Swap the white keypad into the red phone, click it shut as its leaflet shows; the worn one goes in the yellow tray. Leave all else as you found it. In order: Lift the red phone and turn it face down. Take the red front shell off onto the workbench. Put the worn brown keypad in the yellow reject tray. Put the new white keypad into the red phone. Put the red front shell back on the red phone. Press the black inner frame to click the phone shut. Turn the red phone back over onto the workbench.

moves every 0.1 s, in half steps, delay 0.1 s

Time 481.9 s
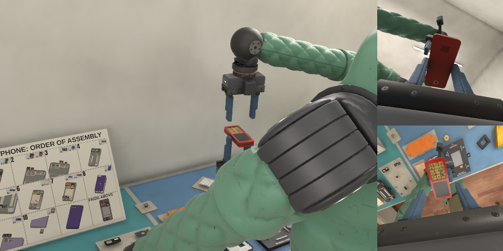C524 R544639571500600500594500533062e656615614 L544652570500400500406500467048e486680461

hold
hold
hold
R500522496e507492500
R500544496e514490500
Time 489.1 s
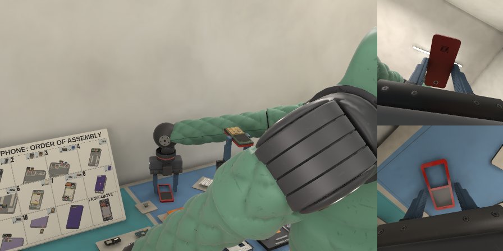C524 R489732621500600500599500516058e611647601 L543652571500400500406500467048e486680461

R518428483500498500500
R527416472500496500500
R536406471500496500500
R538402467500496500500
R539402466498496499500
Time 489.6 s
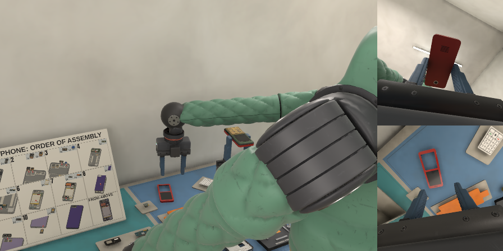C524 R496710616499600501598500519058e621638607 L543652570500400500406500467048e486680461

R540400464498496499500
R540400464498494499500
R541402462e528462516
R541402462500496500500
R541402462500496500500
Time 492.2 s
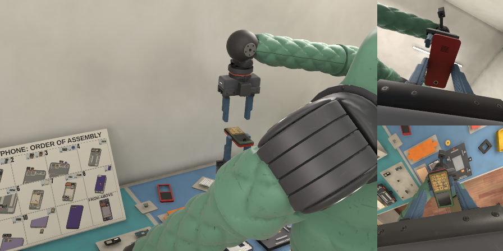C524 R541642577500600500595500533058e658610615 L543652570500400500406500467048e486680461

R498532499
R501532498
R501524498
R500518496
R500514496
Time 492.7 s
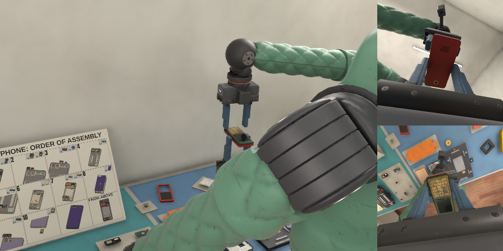C524 R541649578500600500595500533050e660612614 L543652571500400500406500467048e486680461

R500506496
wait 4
R499498497
hold
hold
hold
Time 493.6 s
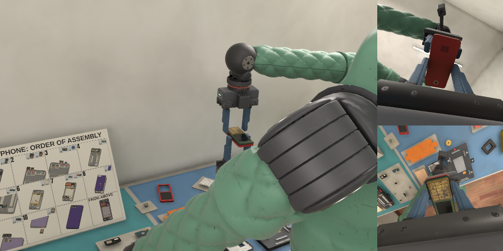C524 R541652577500600500595500533050e660613614 L543652570500400500406500467048e486680461

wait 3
R500496496501500498497
hold
hold
R499498497500500500497
hold
R500496496500500500497
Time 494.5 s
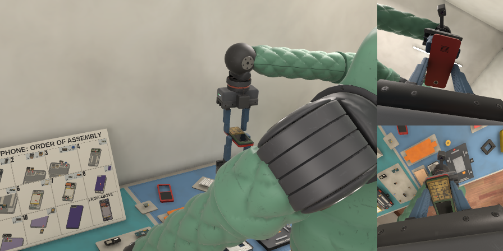C524 R541652577500600500595499533044e659613614 L543652570500400500406500467048e486680461

hold
R499496497500500500497
hold
hold
R500498496502500501497
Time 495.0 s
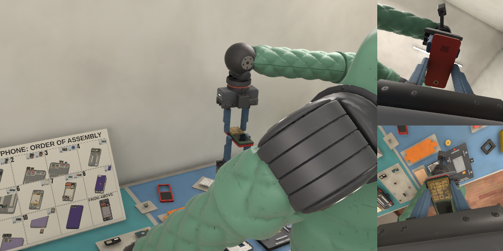C524 R541652577501600500595500533041e659613614 L543652570500400500406500467048e486680461

hold
hold
hold
R499474497
R499452497
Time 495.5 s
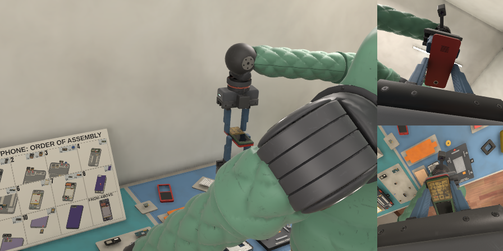C524 R541652577500600500595500533041e660613614 L543652570500400500406500467048e486680461

R500442496
R500440496
R507438500500504500500
R521446509498508499500
R548472521498516499500
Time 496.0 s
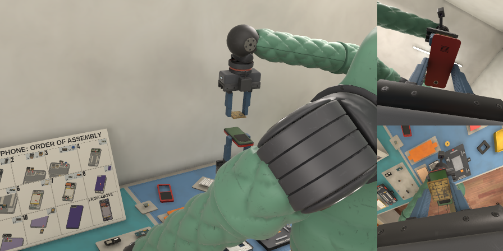C524 R542637578500600501595500531041e658608616 L543652570500400500406500467048e486680461

R574500536500522500500
R584528540502526501500
R584548540500526500500
R577558535500526500500
R573564535501526498500
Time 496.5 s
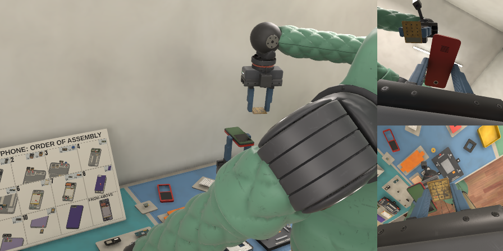C524 R561640587500600500599500512041e683601610 L544652570500400500406500467048e486680461

R568566532501526498500
R568570532500526500500
R571572529500526500500
R571574529500526500500
R567572529502524501500
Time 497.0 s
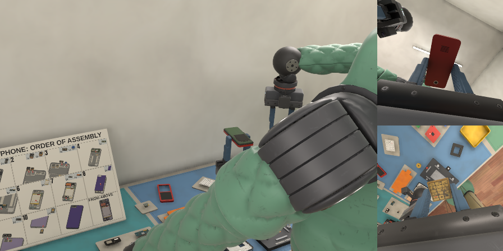C524 R580660597500600500599500486041e705592599 L543652570500400500406500467048e486680461

R565574525502524501500
R565576525500524500500
R564576527500526500500
R564574527501526498500
R566578523501524498500
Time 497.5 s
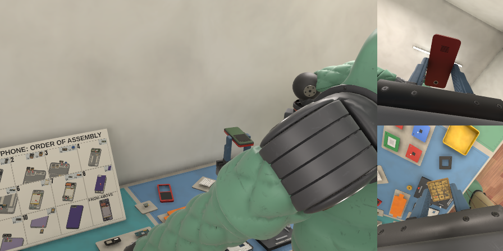C524 R599682606500600500593500463041e717584592 L543652570500400500406500467048e486680461

R563576524502524501500
R566580523502526501500
R561578523500524500500
R561580523500524500500
R558572521503522499500
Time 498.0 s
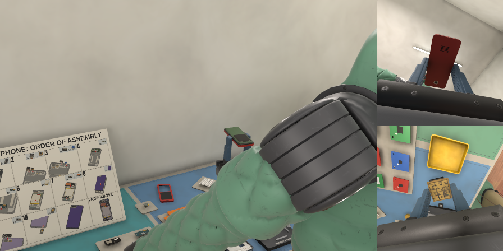C524 R617705613500600500582500442041e720582589 L543652570500400500406500467048e486680461

R552564519503520499500
R540550512500516500500
R525530506500510500500
R513512501
hold
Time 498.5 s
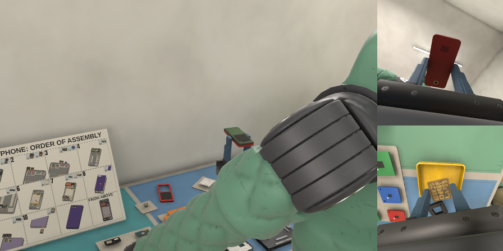C524 R629721618500600500571500429041e720583589 L543652571500400500406500467048e486680461

R501496498
hold
hold
R499498497500502500500
R499510497
R499532497
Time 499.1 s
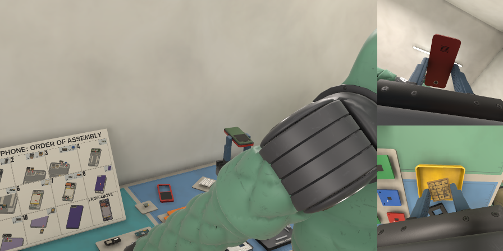C524 R629722618500600500570500429041e720584589 L543652570500400500406500467048e486680461

R498544496
R498540496
R501532498
R499522497
R499512497
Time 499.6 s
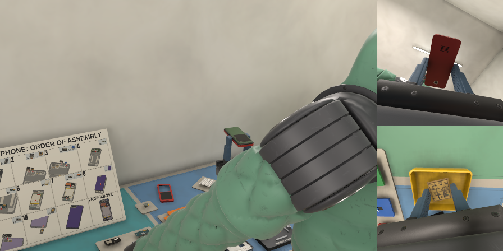C524 R629733618500600500570500429041e717591591 L543652571500400500406500467048e486680461

hold
hold
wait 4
R498496499
hold
hold
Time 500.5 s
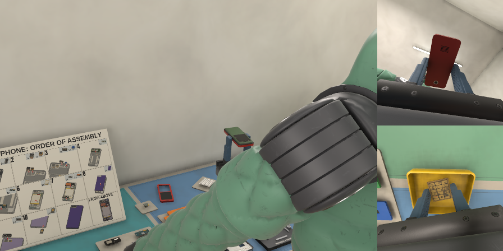C524 R629735618500600500570500429041e717592591 L543652571500400500406500467048e486680461

hold
R500498496500500500509
hold
hold
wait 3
R499474497
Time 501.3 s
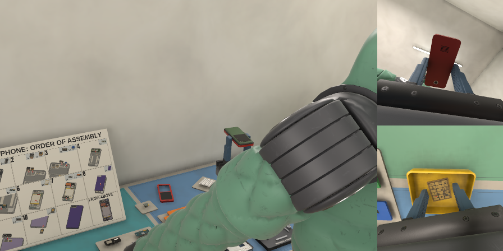C524 R629735618500600500570500429050e717592591 L543652570500400500406500467048e486680461

R499452497
R501442498
R499442497
R490442501500498500500
R475442503500496500500
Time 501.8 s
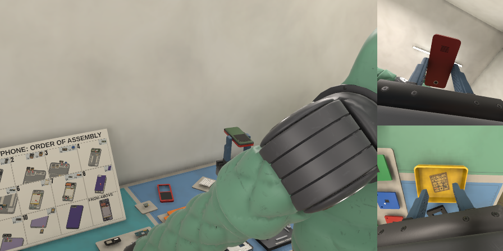C524 R629724618500600500570500429050e719585590 L543652570500400500406500467048e486680460

R449450505500494500500
R421456511500494500500
R405466515500492500500
R402474515500492500500e448562533
R398480515500492500500e438564537
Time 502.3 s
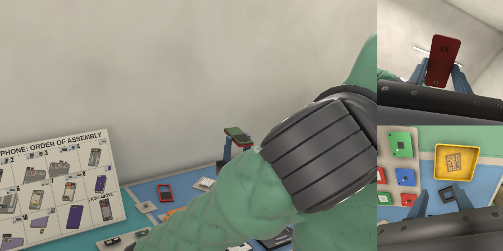C524 R612712621500600500574500433050e716589592 L543652571500400500406500467048e486680461

R397482517502492501500e431564537
R398488515502492501500e425566535
R399490516500492500500
R399494516500492500500
R402500516503492499500
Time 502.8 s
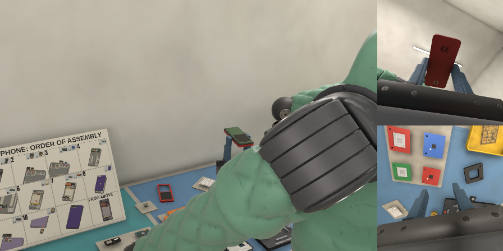C524 R584708627500600499579500439050e699605601 L543652570500400500406500467048e486680461

R399502516503492499500
R402506515500492500500
R399508516502492501500
R402512516502492501500e400546519
R402518516502492501500e397540517
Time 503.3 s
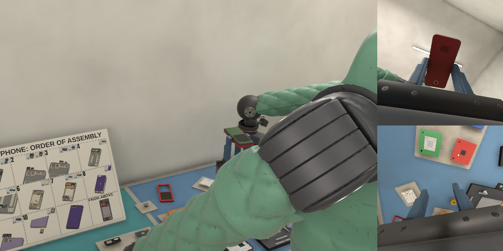C524 R556711632500600500583500445050e675620607 L543652571500400500406500467048e486680461

R404522517502492501500e394544510
R412526515500492500500
R423526512500494500500
R444520509502496501500
R465514503502496501500
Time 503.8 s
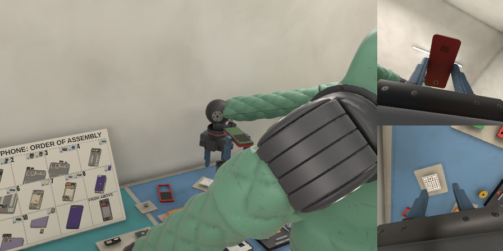C524 R531718637501600499587499451050e651630610 L543652571500400500406500467048e486680461

R486504500
R497498498
R501496498
hold
R501502498
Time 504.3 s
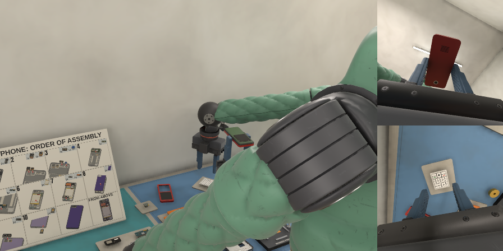C524 R526720638500600500588500453050e646632610 L544652570500400500406500467048e486680461

R501522498
R501542498
R502544497
R501538498
R502526497
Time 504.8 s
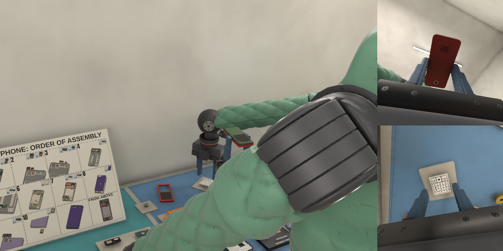C524 R527728638500600500588500453050e644635608 L543652571500400500406500467048e486680461

R502518497
R501508498
hold
R499496497
hold
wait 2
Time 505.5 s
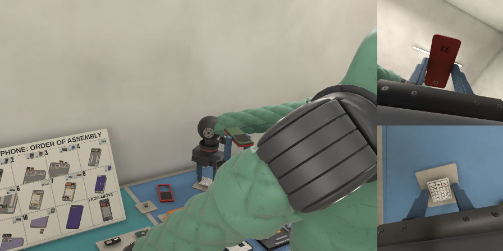C524 R527733638500600500588500453050e643637607 L543652570500400500406500467048e486680461

R501496498502500501497
hold
hold
hold
R499496497500500500497
hold
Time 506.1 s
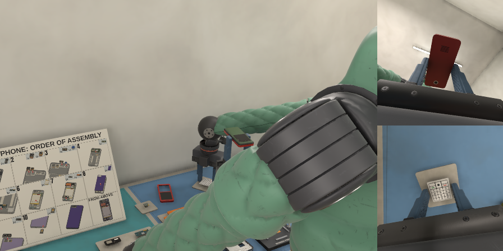C524 R527733638500600500588500453047e644637607 L543652570500400500406500467048e486680461

R500496496500500500497
hold
R501496498500500500497
hold
hold
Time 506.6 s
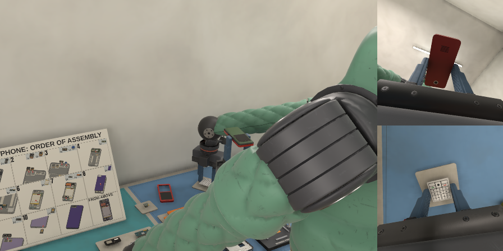C524 R527733638500600500588500453041e644637607 L543652570500400500406500467048e486680461

R499496497501500498497
hold
hold
hold
R500472496
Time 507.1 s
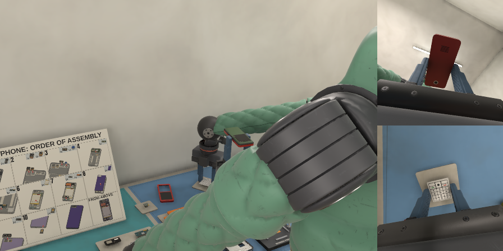C524 R527733638500600500588500453041e643637607 L543652570500400500406500467048e486680461

R500450496
R501438498500504500500e498478511
R502438494500510500500
R499430490500520500500
R500420488500528500500
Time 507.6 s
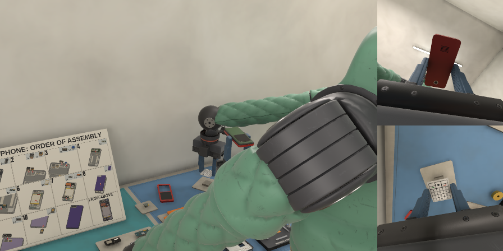C524 R527723638500600500587500451041e646632610 L543652570500400500406500467048e486680461

R500412488500534500500
R501412484500538500500
R501410484500538500500
R500412481498536499500e497478508
R499410480498538499500e496476509
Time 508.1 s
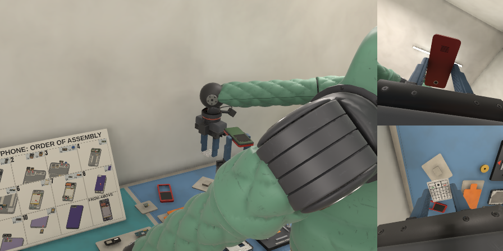C524 R527699635500600501566501425041e651626611 L543652570500400500406500467048e486680461

R500412481500538500500
R501414479500538500500
R502412478500538500500
R502414475500538500500
R501414472498538499500
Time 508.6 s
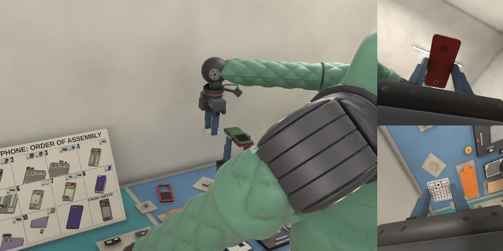C524 R527676630500600501534501406041e653619614 L543652571500400500406500467048e486680461

R503416469498538499500
R503418469500536500500
R504420467500536500500e488480507
R503420466500538500500
R505422463500538500500
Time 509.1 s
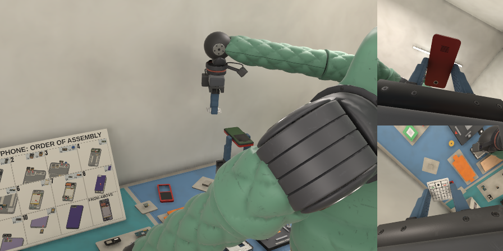C524 R528653623500600500498500400041e653614615 L543652570500400500406500467048e486680461

R505428458498538499500
R506426457498538499500
R507432452500538500500e490472508
R509436449500538500500e498456511
R513440447500536500500e501450510
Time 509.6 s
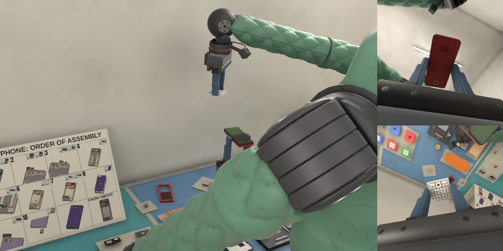C524 R530634612500600500462500407041e652608617 L543652571500400500406500467048e486680461

R515448440500536500500e502454508
R515458436498538499500e501474506
R519470434498538499500
R521482430500538500500
R523500431500538500500
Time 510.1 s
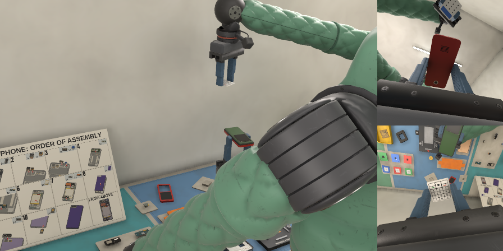C524 R534622596500600500432500427041e653598619 L543652570500400500406500467048e486680461

R523516434498538499500
R523534439498538499500
R521548449499536502500
R515558462499532502500
R508562477500526500500
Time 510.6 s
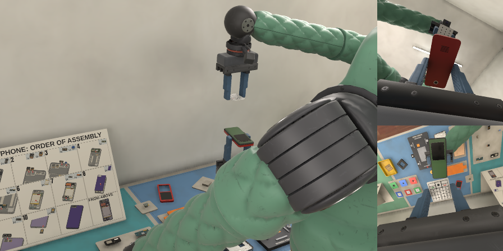C524 R540629580500600500410500456041e656601617 L543652570500400500406500467048e486680461

R504568486500516500500
R502566494e510522492
R500552496
R500540496500500500500
R500520496
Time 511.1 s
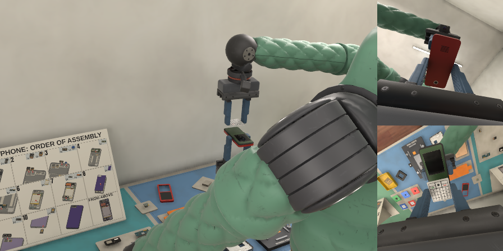C524 R541647577500600500405500468041e659608616 L543652571500400500406500467048e486680461

hold
hold
R499502497
R501506498
R502508497
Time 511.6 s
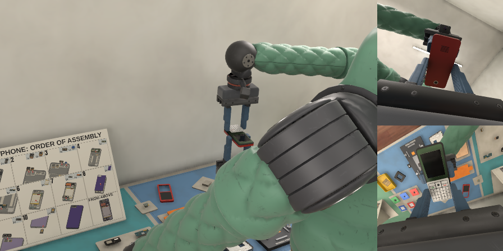C524 R541650577500600500405500468041e660609615 L543652570500400500406500467048e486680461

R500504496
hold
R499498497
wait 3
R499496497500500500506
hold
hold
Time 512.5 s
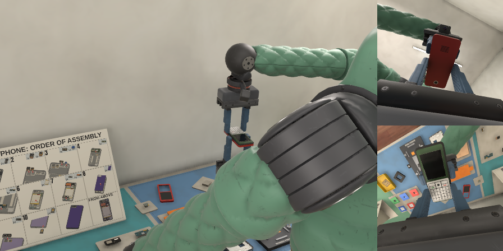C524 R541652577500600500405500468041e660610615 L543652570500400500406500467048e486680461

hold
hold
hold
R500474496500500500515
R500452496
R500440496
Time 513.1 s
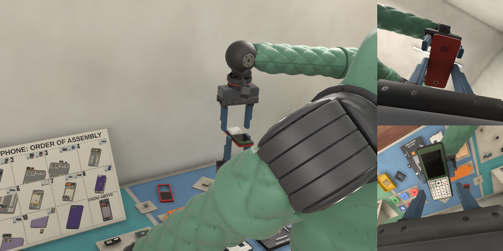C524 R541648577500600500405500468062e660609615 L543652571500400500406500467048e486680461

R499440497501498498500
R496444500501494498500
R493452503500486500500
R485464512500476500500
R480474520500468500500
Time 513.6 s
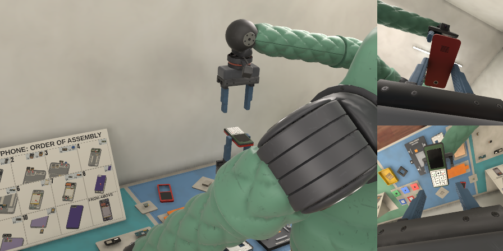C524 R540634578500600500408500460062e657604617 L543652570500400500406500467048e486680461

R476486523500464500500e481492504
R473494523500462500500
R473502523500462500500
R473506523502464501500
R473510523502464501500
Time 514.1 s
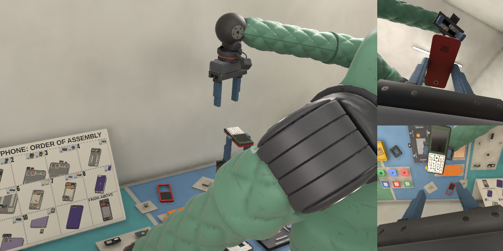C524 R533633586500600500428500431062e652603618 L543652571500400500406500467048e486680461

R475514520500462500500
R477520521500462500500
R476524523502462501500
R474526522502462501500
R474528519500464500500
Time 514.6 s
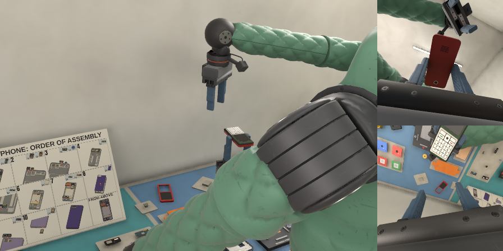C524 R526639593500600500457500410062e648605618 L543652570500400500406500467048e486680461

R475530517500464500500
R476532518502462501500
R476532518502462501500e481508500
R478534516502464501500
R478536516500464500500
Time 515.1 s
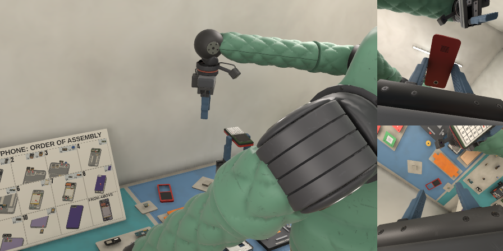C524 R519649599500600500492500400062e643608618 L543652571500400500406500467048e486680461

R478538516500464500500
R476540518502462501500
R478542516502462501500
R479542515500464500500
R479542515500464500500
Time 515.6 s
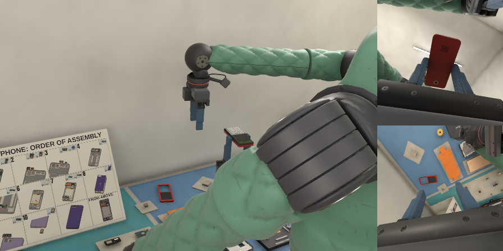C524 R513661604500600500527500404062e639611617 L543652571500400500406500467048e486680461

R477544514502462501500
R478546512502462501500
R480548513502462501500e472514496
R479548515500462500500e472512496
R479548515500464500500
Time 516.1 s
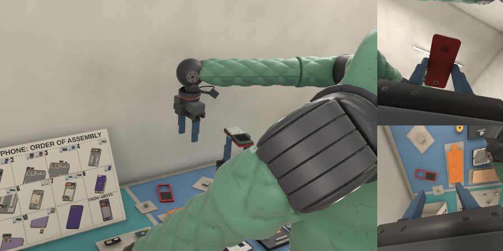C524 R507675609500600500560500420062e633615616 L543652570500400500406500467048e486680461

R480548513502464501500
R480550513502462501500
R481550511502464501500
R479554510500462500500
R481554511500462500500
